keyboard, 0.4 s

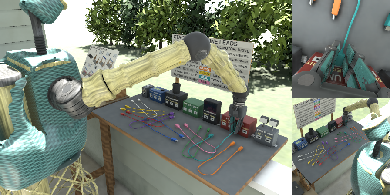R 493 689 1171, -1 100 -1, -68 0 73, 17. Base. Camera 739, -1 38 92, 100 2 0

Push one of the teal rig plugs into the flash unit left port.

> a6 s6 z14 B 0 0 0.1
